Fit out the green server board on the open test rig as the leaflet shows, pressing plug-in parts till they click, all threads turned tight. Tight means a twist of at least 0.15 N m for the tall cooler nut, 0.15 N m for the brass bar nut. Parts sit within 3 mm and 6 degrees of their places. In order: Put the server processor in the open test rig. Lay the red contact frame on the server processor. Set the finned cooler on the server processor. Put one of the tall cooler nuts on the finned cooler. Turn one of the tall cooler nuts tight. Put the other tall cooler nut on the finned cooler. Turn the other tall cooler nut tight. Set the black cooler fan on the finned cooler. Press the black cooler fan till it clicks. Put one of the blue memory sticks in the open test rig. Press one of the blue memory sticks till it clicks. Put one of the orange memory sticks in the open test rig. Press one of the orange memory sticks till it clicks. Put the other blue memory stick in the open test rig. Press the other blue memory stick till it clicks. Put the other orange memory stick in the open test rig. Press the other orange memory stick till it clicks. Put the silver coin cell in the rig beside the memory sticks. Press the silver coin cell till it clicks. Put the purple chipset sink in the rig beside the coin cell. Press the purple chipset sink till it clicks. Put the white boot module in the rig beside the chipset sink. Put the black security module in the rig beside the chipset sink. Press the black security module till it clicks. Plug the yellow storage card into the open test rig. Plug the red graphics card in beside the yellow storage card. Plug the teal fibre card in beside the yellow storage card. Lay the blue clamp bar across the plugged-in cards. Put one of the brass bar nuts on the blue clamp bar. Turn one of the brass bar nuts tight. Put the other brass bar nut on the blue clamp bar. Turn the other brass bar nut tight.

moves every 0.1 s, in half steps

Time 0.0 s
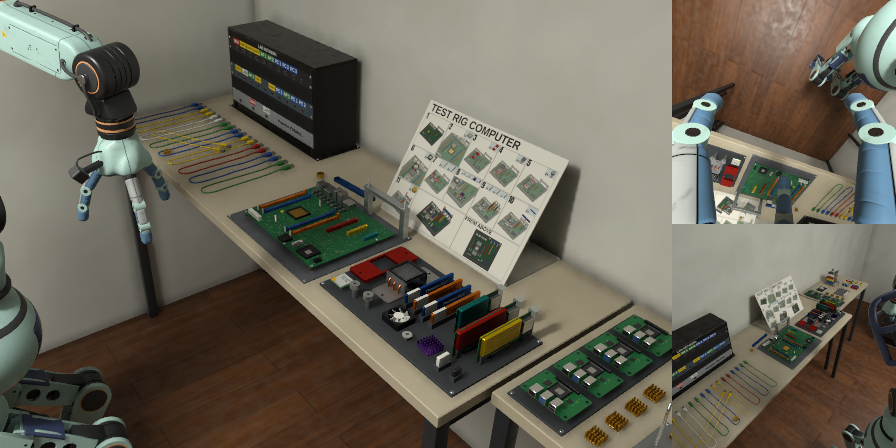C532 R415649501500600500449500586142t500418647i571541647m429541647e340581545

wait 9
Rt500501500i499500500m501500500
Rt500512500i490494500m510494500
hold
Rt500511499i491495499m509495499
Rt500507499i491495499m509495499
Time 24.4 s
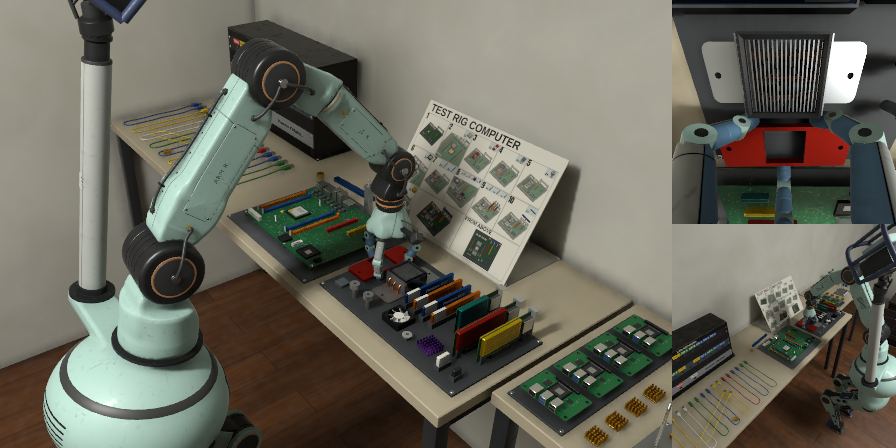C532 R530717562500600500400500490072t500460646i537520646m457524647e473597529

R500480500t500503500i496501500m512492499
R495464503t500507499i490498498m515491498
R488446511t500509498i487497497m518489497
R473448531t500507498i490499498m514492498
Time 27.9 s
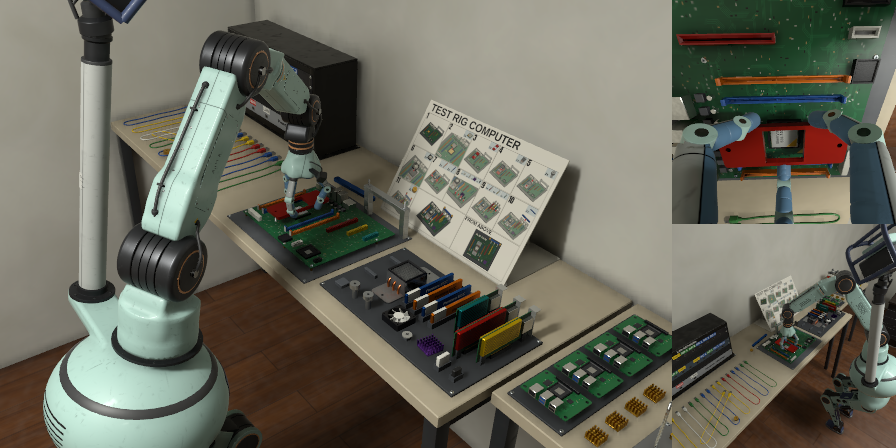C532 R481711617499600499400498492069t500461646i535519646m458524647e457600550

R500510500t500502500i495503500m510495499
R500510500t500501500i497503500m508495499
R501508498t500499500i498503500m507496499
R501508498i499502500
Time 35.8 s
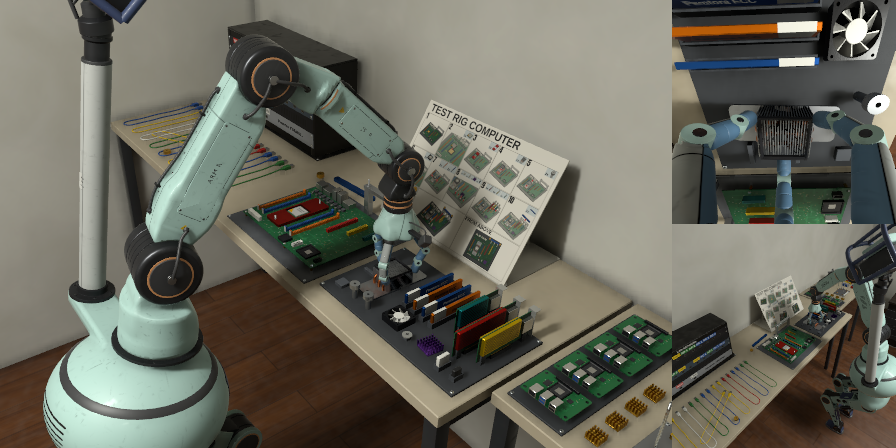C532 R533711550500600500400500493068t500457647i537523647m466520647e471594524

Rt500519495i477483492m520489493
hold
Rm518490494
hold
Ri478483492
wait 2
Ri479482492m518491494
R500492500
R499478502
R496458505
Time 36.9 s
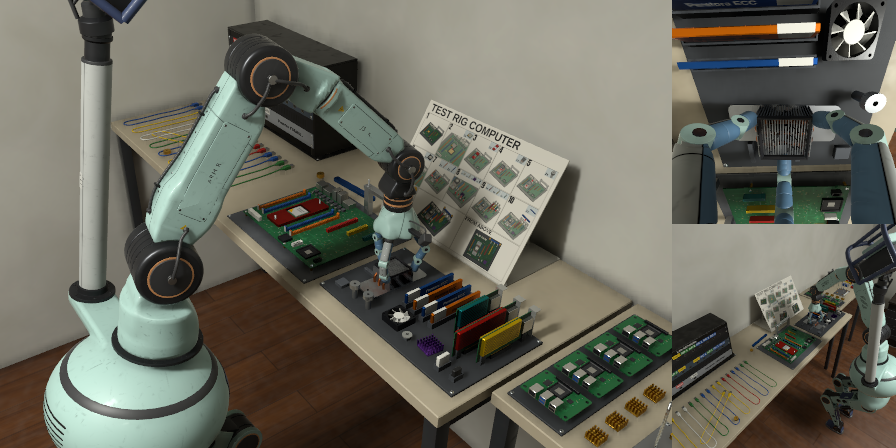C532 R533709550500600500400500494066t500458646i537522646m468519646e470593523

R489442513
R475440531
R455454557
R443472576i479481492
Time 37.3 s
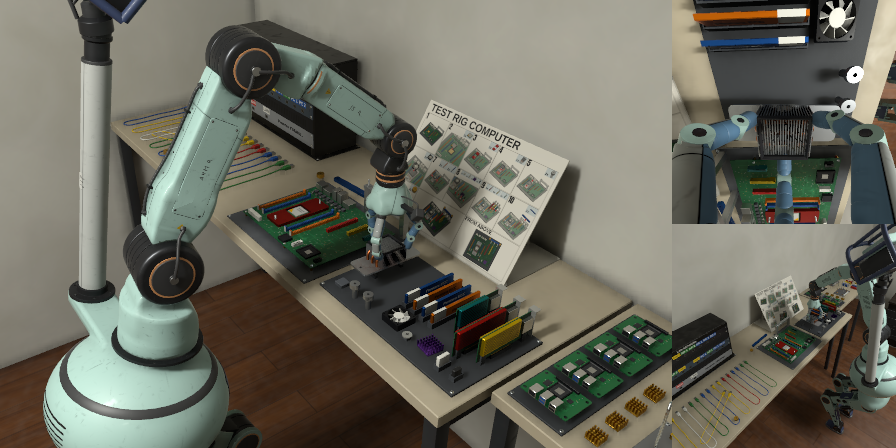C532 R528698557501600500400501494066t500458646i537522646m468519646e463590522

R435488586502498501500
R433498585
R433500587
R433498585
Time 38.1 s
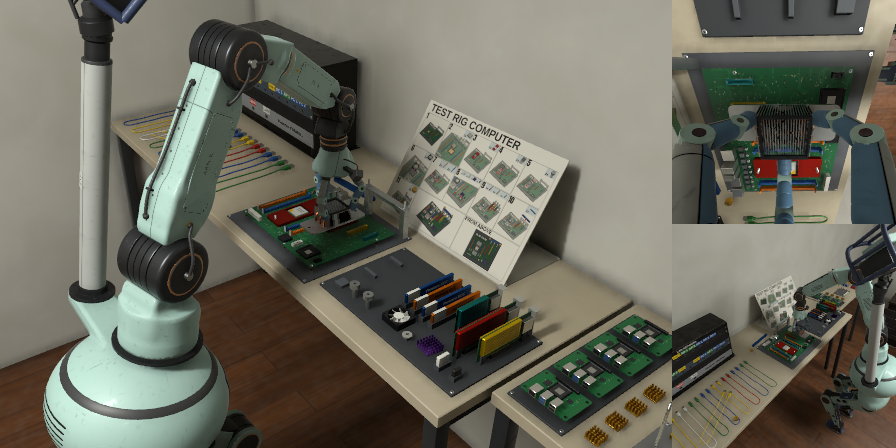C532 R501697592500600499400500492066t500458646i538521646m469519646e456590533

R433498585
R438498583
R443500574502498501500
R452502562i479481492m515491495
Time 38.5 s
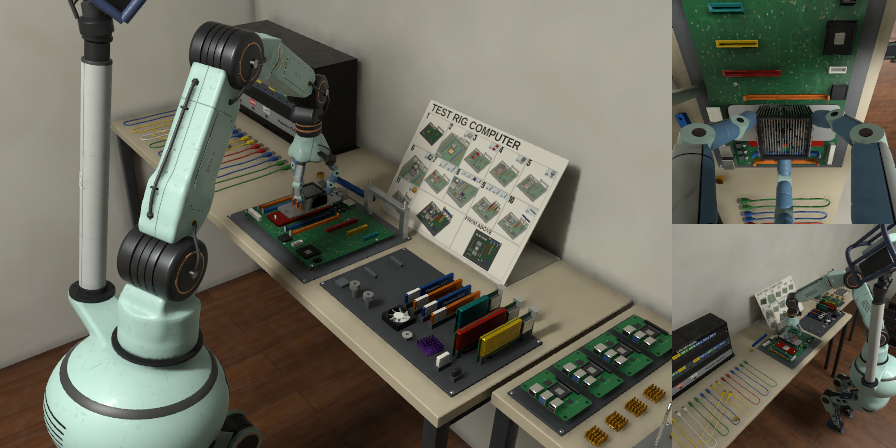C532 R485697612501600500400501491066t500458646i538521646m469518646e454594541

R462506549
R475512531
R488520517
R496518505
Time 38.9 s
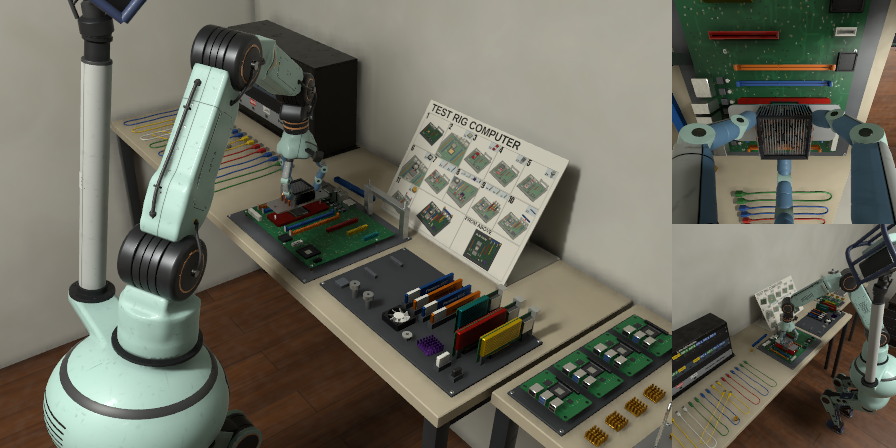C532 R479699619501600500400501490066t500458646i538521646m469519646e454597547

R500508500
hold
hold
Rm514491496
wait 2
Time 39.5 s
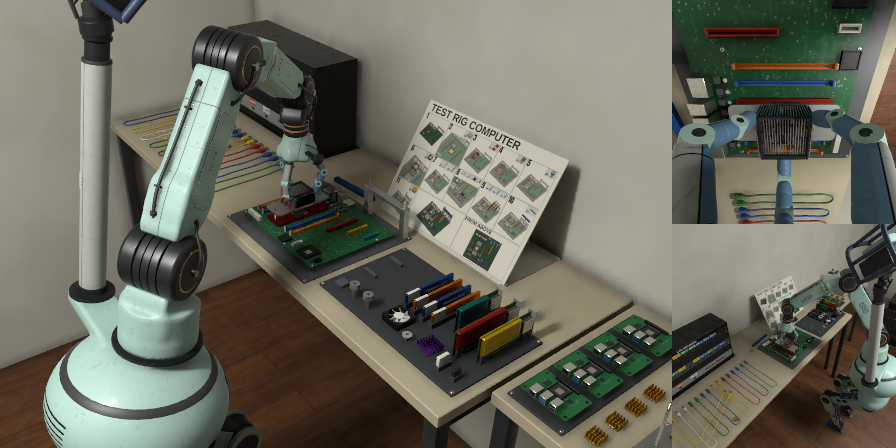C532 R479701620500600500400500490066t500458646i538521646m469518646e454597547

R500502500
R500506500497500501500
R500510500496500501500
R500510500
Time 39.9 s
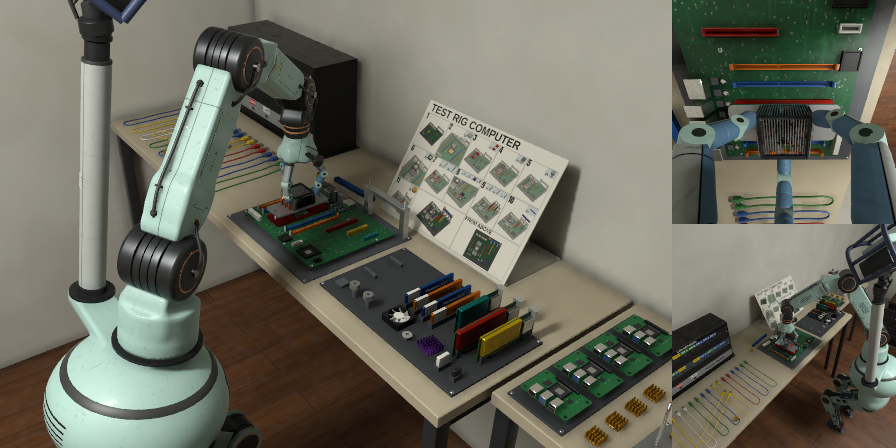C532 R479702619500600499400500490066t500458646i538521646m468518646e454598548

R500508500m513491496
R500508500
R500508500
R500508500
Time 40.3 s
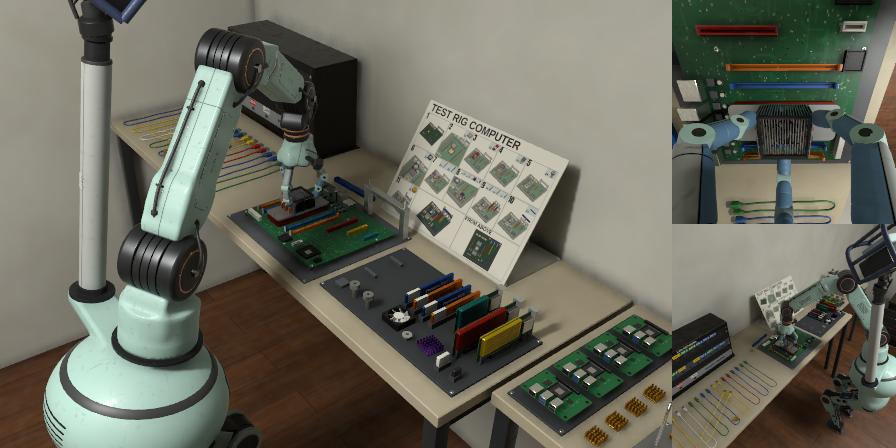C532 R479705620500600499400500490066t500458646i538521646m468518646e455599549

R500510500
R500510500
R500508500
R498504499t501519495m512492496
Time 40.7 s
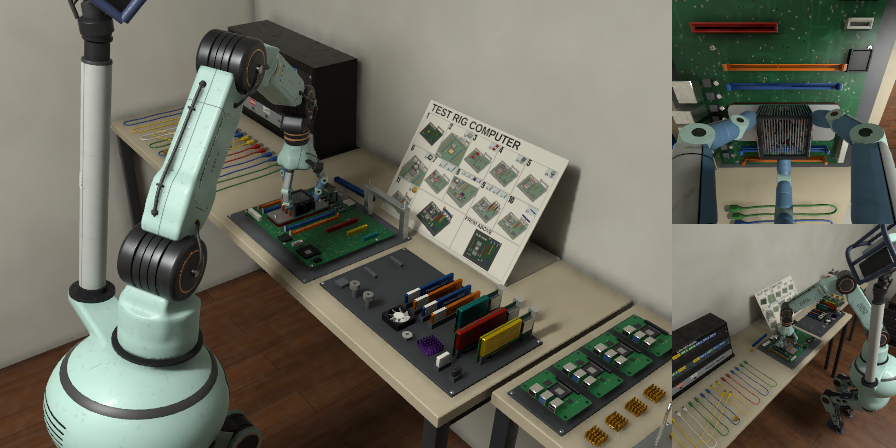C532 R479707620500600499400500490066t500458646i538521646m468518646e455599550

R498502499
R500502500
hold
R500498500
hold
Rt501519495i479481492m511492497
hold
Rt501518495i479483492m510492497
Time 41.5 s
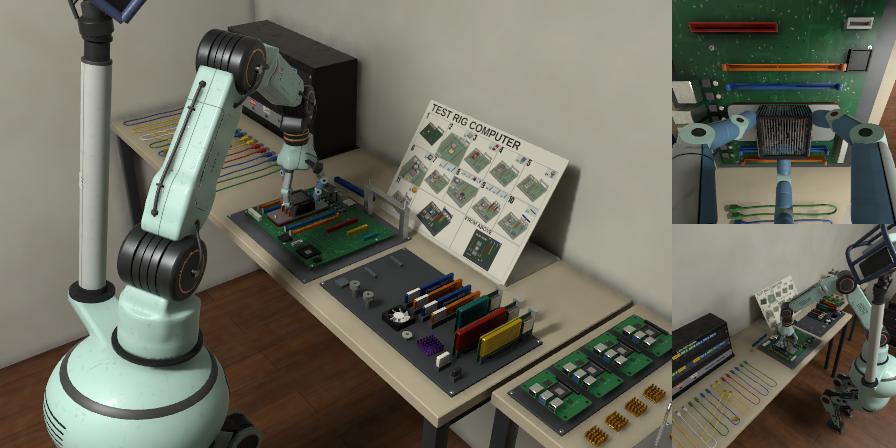C532 R479707620500600499400500490066t500458646i538521646m468518646e455599550

R500502500t500509499i490491498m505496499
Rt500499500i501500500m500501500
Rt500498500i502501500m498501500
Rt500497500i503502500m497502500
Ri502501500
Rt500498500
Rt500501500i500499500m496503500
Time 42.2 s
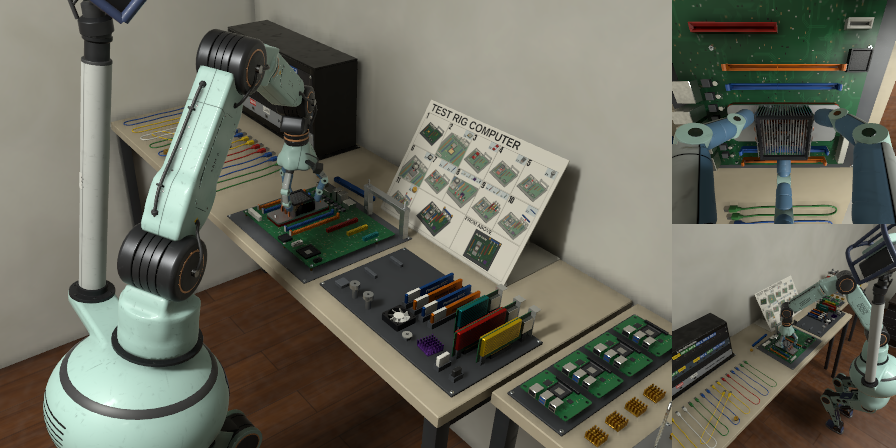C532 R479707620500600499400500490073t500454647i541523647m465520646e455599550

Rt500501500i499500500m496503500
R500496500t500501500m496502500
R500488500
R500480500
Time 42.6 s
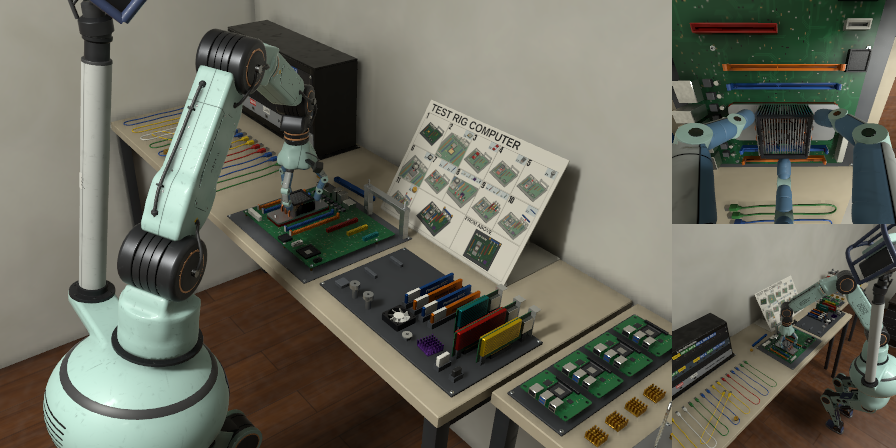C532 R479706620500600499400500490076t500454647i540523647m461522646e455599550

R500476500m499501500
R500482500
hold
hold
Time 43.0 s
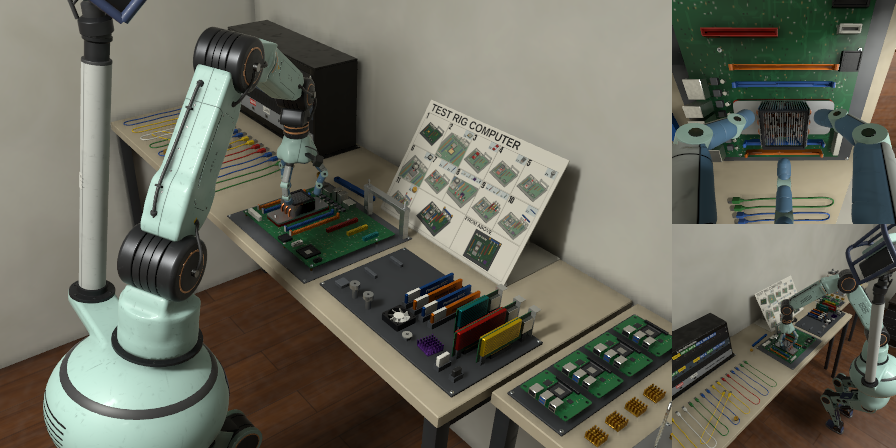C532 R479702620500600499400500490076t500454647i540523647m460523646e454598548

R501498498t500501500i499499500m501499500
R503488491t500512500i490494500m510494500
R510480478500502500500
R517484455500504500500t500512500i490494500m510494500
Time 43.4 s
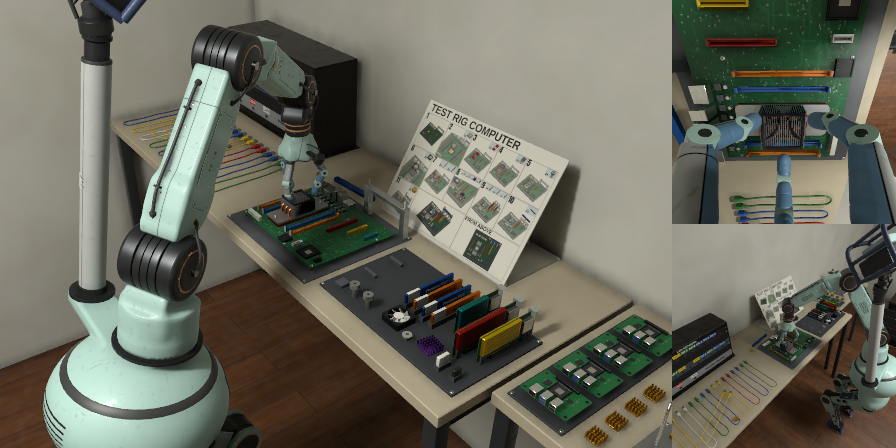C532 R480700617500600499400500491061t500463647i534519647m467519646e454596546

R526494435500506500500t500512500i489494500m510494500
R531500420500506500500t500505500i493496500m507496500
R536500411500506500500t500505499i493496498m506497499
R538500407500506500500t500503500i496498500m503498500
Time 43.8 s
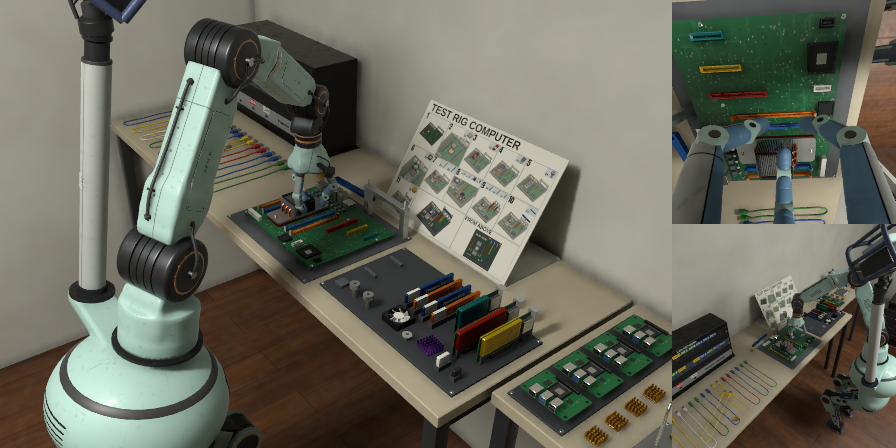C532 R487699598500600500400500496039t500473646i523514646m476514646e454591535

R537500405500508500500t500505498i495497498m505497498
R536500407500508500500t500510496i488493495m512493495
R537500405498508499500t500502500i498499500m502499500
R538500407498506499500t500505499i493496498m507496498
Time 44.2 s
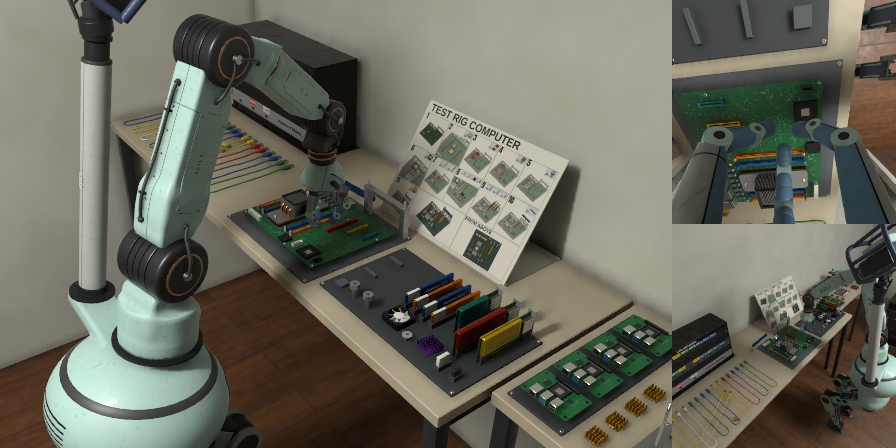C532 R496699578500600500400500502024t500479645i516510644m483510644e452586525

R538500405498506499500t500498502i501501502m499501502
R538500405500508500500t500496502i505503502m496502502
R538500407500508500500
R537500409498508499500
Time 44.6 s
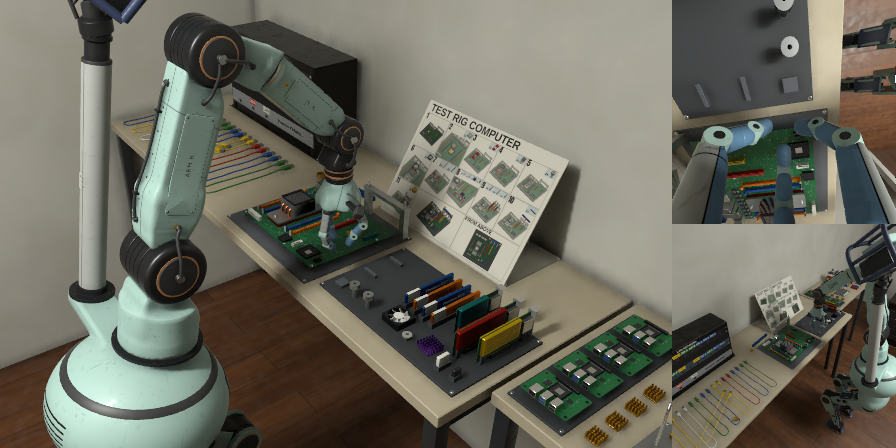C532 R504700558499600501400499507031t500476647i520512646m480511646e450584517

R534500412498506499500i502501501
R532502418498506499500
R528504431498506499500
R521518450
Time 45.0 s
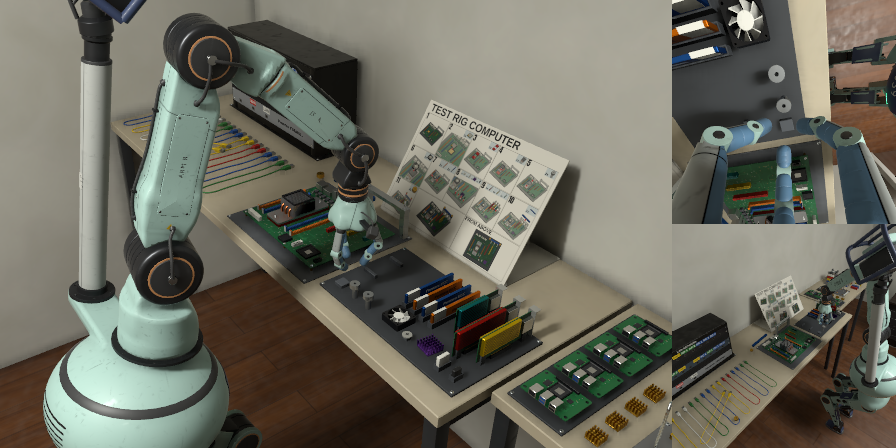C532 R510700543500600501401499511033t500475647i521512647m479512646e449583514

R513530468
R507532485
R502526494
R500514500
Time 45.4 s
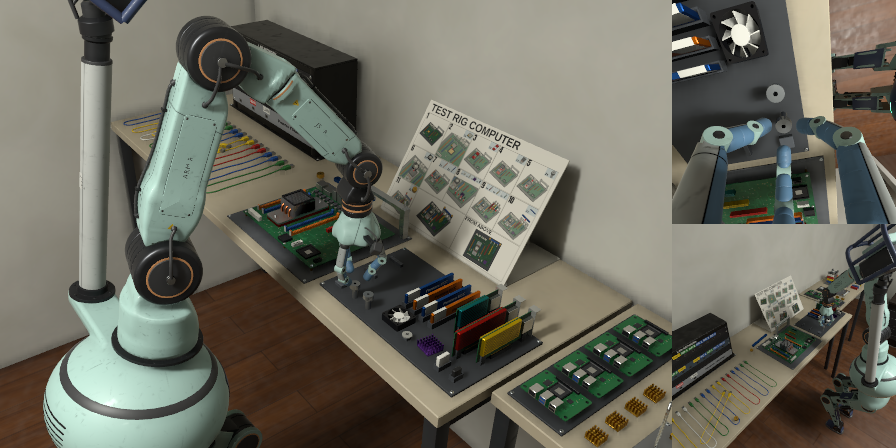C532 R512707538500600500401500511033t500475647i521512647m479512646e453584515

hold
hold
R500500500
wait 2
R500514500501502498500
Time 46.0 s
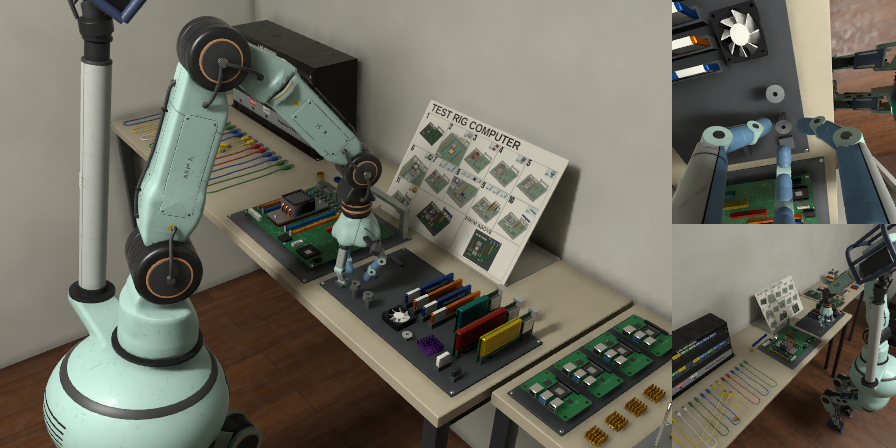C532 R512707538500600500401500512033t500475647i521512647m479512646e453584516

R502526501
R500528500
R500522500
R500512500
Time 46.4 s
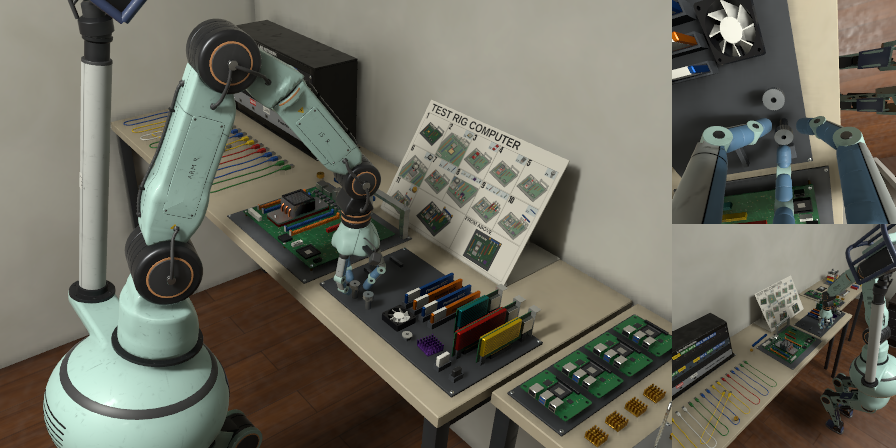C532 R512712538500600500401500512033t500475647i521512647m479512646e457586517

hold
hold
R500500500t500505500i495497500m503498501
hold
Rt500506500i495497500m504498500
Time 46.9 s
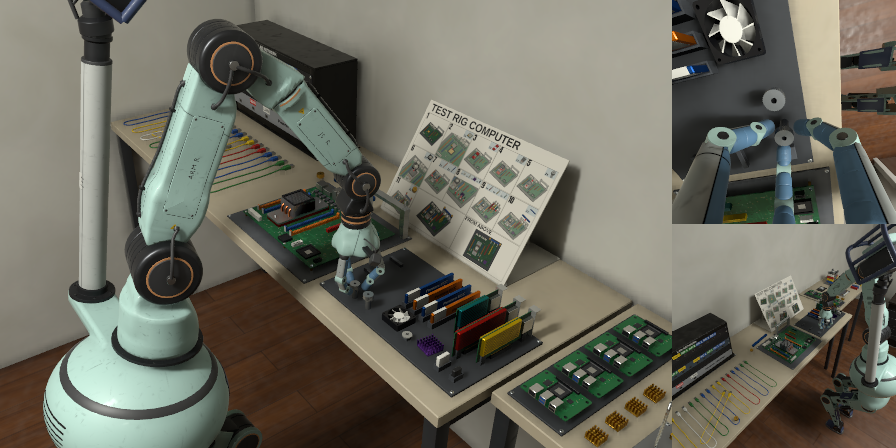C532 R512713538501600500401501512026t500480647i518510647m481510647e457586517

Rt500506500i495497500m505497500
Rt500505500i495497500m505497500
Rt500506500i495497500m505497500
Rt500502499i497498499m503499499
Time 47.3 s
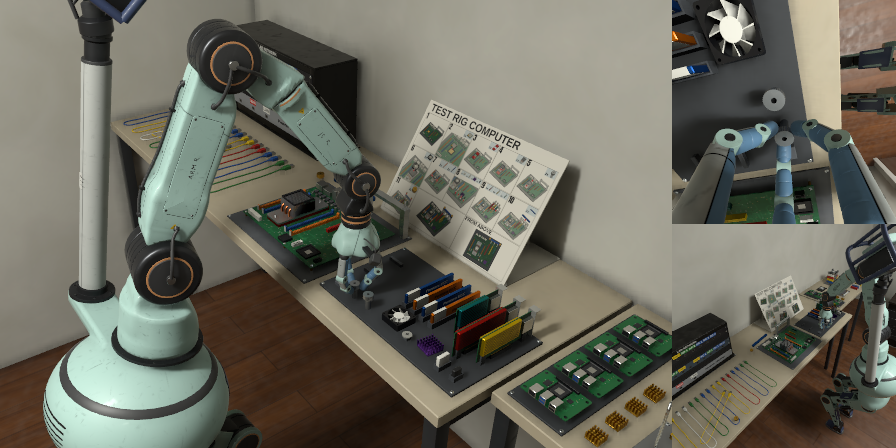C532 R512712538501600500401501512018t500484648i515509648m485509648e457586517

Rt500505497i493496496m506497496
Rt500508495i489493493m511494494
Rt500510495i488493492m512493493
Rt500509496i489493493
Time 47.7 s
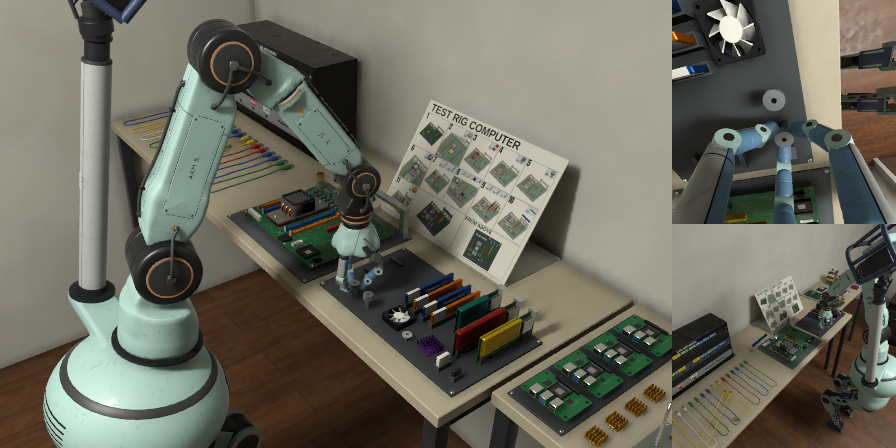C532 R512713538501600500401501512016t500484646i514508646m485508647e457586517

Ri489493494
R500498500m511494494
R500486500t500506497i492496496m507496496
R500472500
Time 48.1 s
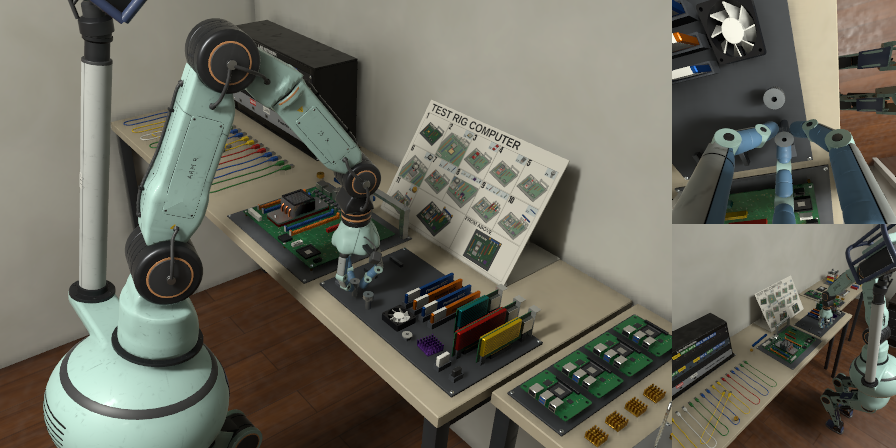C532 R512711538501600500401501512017t500484646i514508646m485508646e456586517

R499452504
R497440516499498502500i492495496
R491444545499488502500
R485458575500476500500
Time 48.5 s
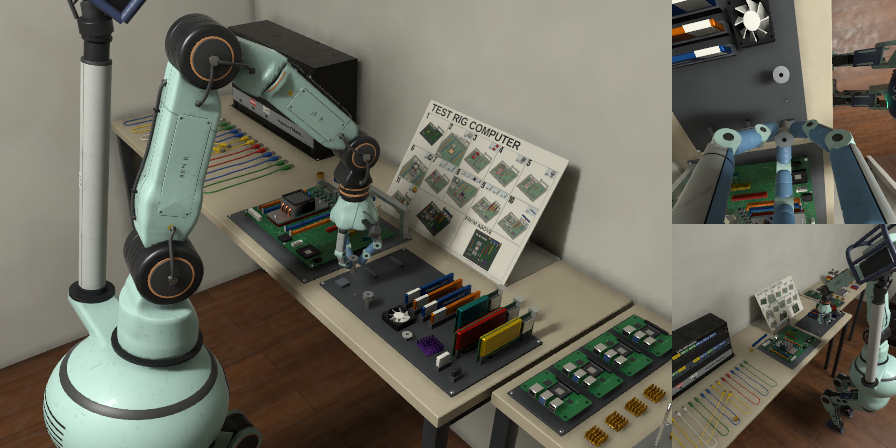C532 R511699545500600500400500506017t500484646i514508646m485508646e450583515

R481478593500468500500t500507497i491494496m509495496
R478492602502466501500t500508497i490494495m510494496
R477500604501466503500t500509496i489493494m511494495
R479500607502464501500
